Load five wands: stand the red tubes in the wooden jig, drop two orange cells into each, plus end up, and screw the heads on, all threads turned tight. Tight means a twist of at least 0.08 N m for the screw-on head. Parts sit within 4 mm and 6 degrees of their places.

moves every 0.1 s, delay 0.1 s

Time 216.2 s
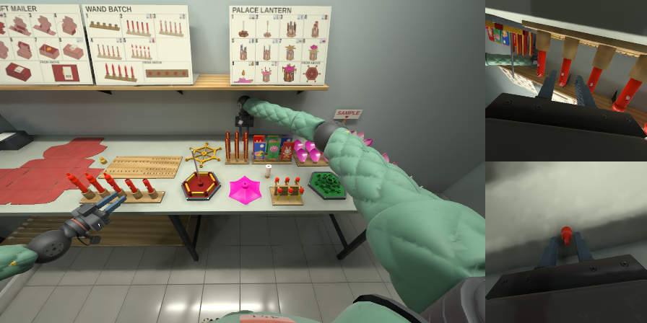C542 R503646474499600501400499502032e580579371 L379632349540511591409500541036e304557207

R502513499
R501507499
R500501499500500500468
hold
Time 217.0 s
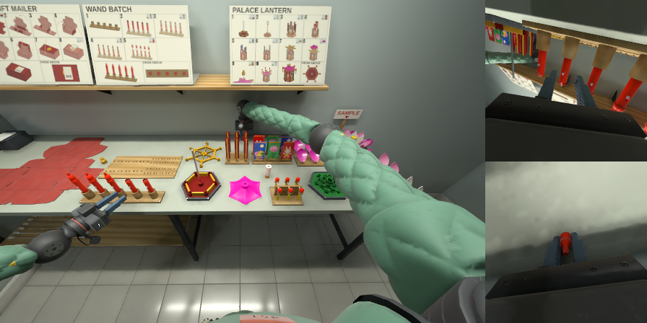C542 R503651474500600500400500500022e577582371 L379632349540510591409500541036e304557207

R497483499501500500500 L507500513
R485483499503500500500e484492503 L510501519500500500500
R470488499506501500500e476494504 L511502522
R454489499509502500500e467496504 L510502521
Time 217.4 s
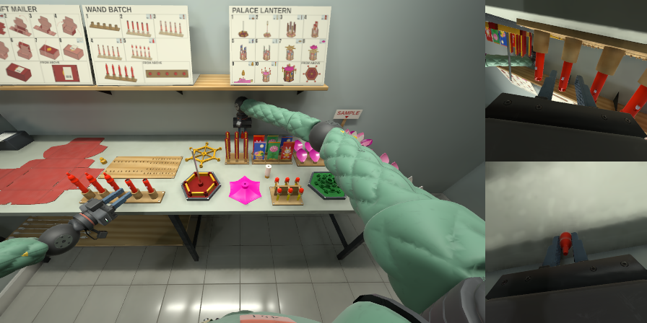C542 R498646474500600503400500500022e576580372 L382633356540510591409500541036e303560213

R444488498510503500500e459498503 L508501516
R437486493511500500500e458496502 L506499509
R438486486512495500500e463498502 L503498502500500500500
R446485475511486498500e476497501
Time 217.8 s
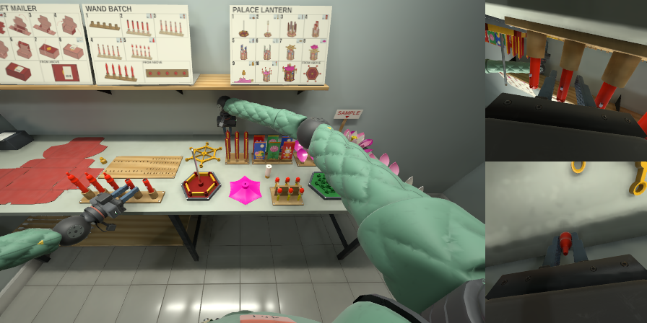C542 R474641473501598517400501501022e565577373 L385634362541510591409500541036e304563220

R453484464509478496500e485496501
R459483455507472493500e491492501
R464484451506468491500e491490502
R465485449505462488500e488487502
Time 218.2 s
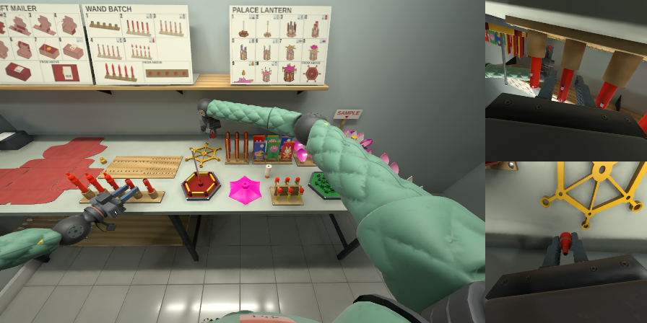C542 R454635457500595530406510469022e562573374 L385634362541510591409500541036e303563220

R466486450503456485500e483484502
R470487457501452483500e481485501
R475489463499450483500e480486501
R477490467498449482500e479486500
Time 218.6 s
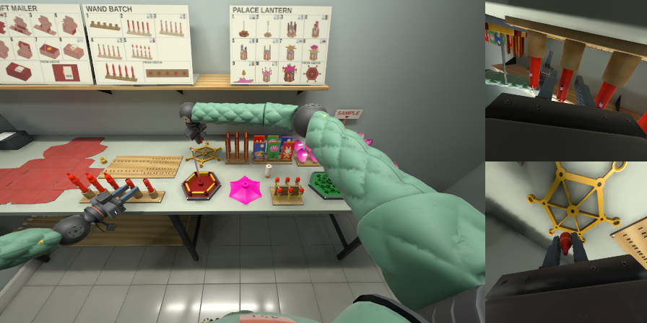C542 R440630438500594535450530419022e559566375 L385634362541510591409500541036e304563221

R478490468499448482500e477485500
R477490467499449482500e476484499
R476490467499447482500e474484499 Le499501506
R476490466498447483500e473486499
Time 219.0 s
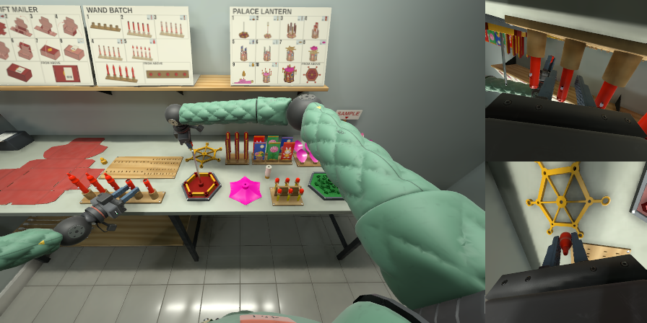C542 R429628424499595532528531409022e553558375 L385635362541510591409500541036e304564221

R477490467498448483500e475487497
R477488467498448484500e472489497
R475490464498448485500e471491496 Le500503504
R471488457496446486500e468491495
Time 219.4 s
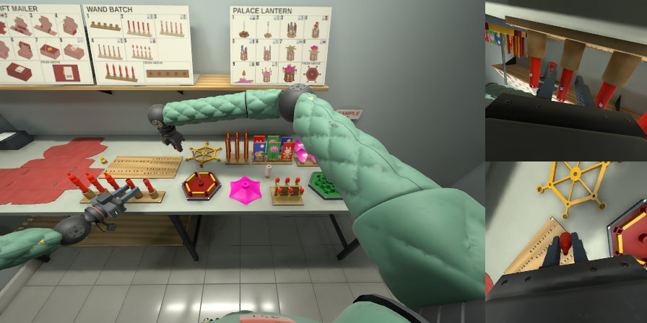C542 R419624411499596529589514457022e544551375 L385634362541510591409500541036e304563221

R469487452494448486500e465494493
R467484448492448488500e462497492 Le501503505
R466485446491447489500e461500491
R466484447491447492500e461502491 Le500500507
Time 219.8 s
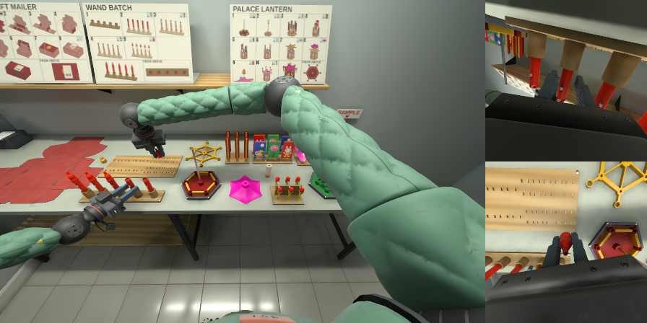C542 R405618390499598518594495533022e532545373 L385633362541510591409500541036e304563221

R466486446491446493500e459506489
R470485451492451495500e462507489
R473489455492456497500e465510489
R480491467494468499500
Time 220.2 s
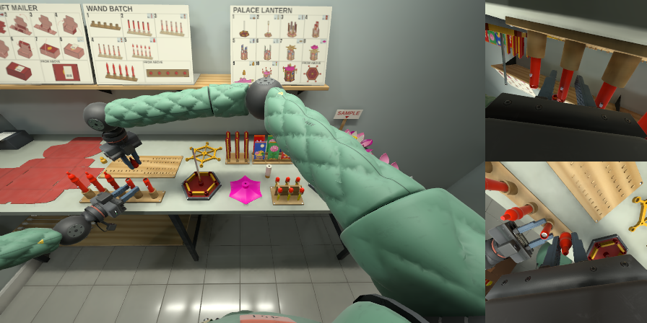C542 R390612369500600505545495589022e518544369 L385634362541510591409500541036e304563221

R487497477496477500500
R494505488498488500500
R499511495499496500500
R501508498
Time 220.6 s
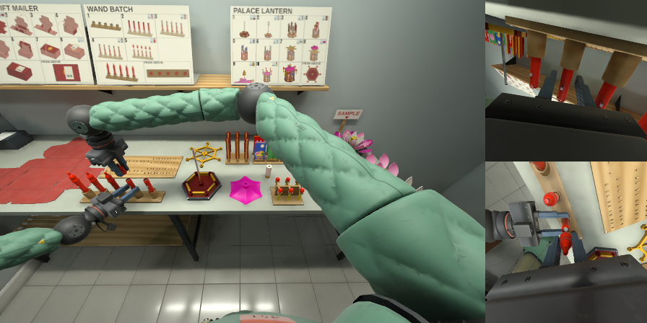C542 R385613361500600500518500598022e512547367 L386634362541510591409500541036e304563221

hold
hold
L502498499500500500464
hold
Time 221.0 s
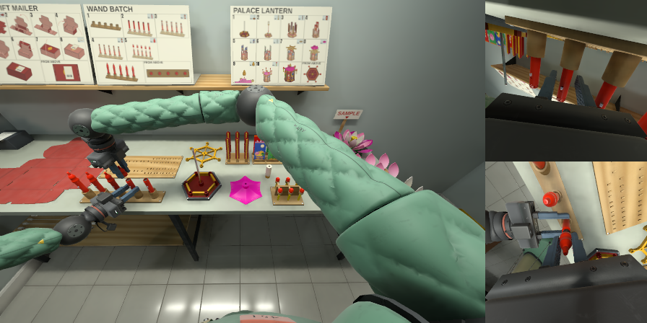C542 R385615361500600500518500598022e511549367 L385634362541510591409500541036e304563221

hold
hold
hold
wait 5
R501505499500499500506
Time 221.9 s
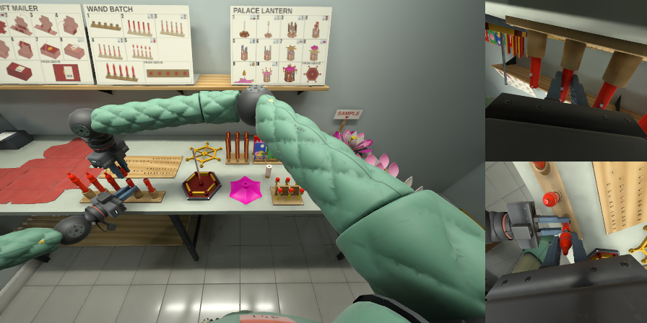C542 R385615361500600500518500598022e511549367 L386634362541511591409500541018e304563221

R502511500
R502513500500499500500
R502511499e496510498
R502509498e495508498
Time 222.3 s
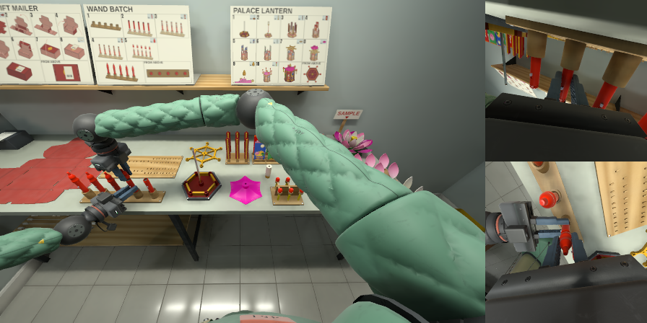C542 R385620361500600500517500599022e511551367 L386634362541511591409500541018e304563221

R502507499e494508498
Re494506498
R501501500500504500500
R501501499500523500500
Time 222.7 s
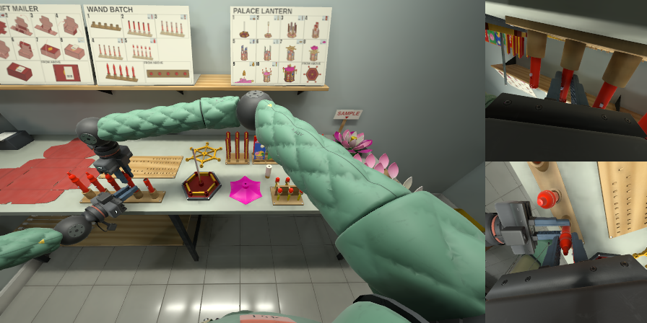C542 R385622361500600499517501598022e511553367 L385634363540511591409500541018e304563222

R501501499500543500500e494504498
R501501499501554500500
R501501499501557500500e493501497
R501501499500557500500
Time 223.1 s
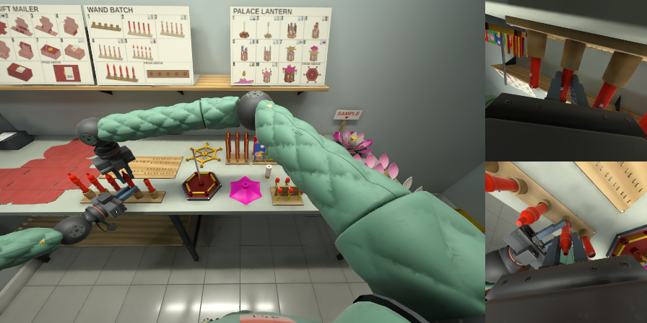C542 R385622361500600500571501570022e511553367 L385634363541511591409500541018e304563222

R501501499500557500500e492500497
R501501499500557500500
R501501499500557500500
R501501500500557499500e493503497
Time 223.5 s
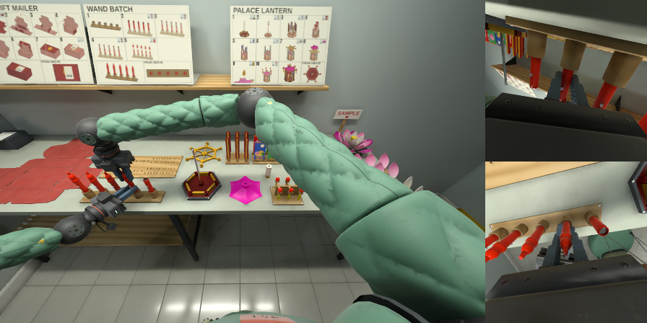C542 R385622360499600500600501494022e511550367 L386634363541511591409500541018e304563222

R501501500500557499500 Le500501505
R501501500500558500500e493501497
R501501499500556500500
R501501499500556500500e493500497
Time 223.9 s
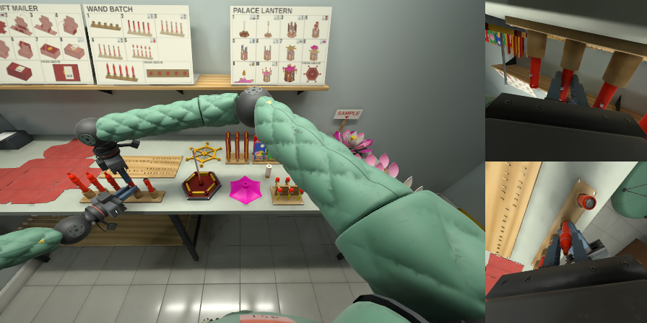C542 R384622361499600500563501423022e511550367 L386634363541511591409500541018e304563222

R501501500500557500500
R501501500500557500500e493502497
R502501500500557500500
R502501499500557500500e491502497
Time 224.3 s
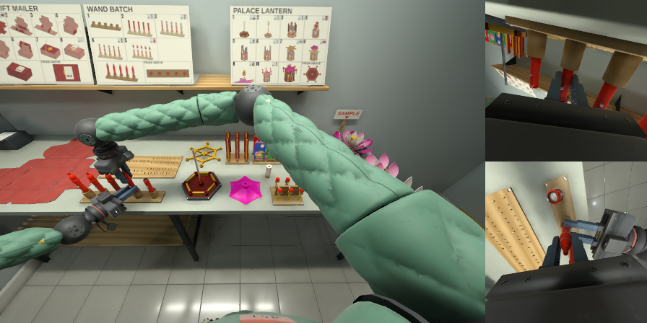C542 R384622361500600501486501401022e510548367 L385634363541510591409500541018e304563222

R502501500500557500500
R502501499500556500500e493499497
R502501499500556500500
R502501499500556500500e493500497
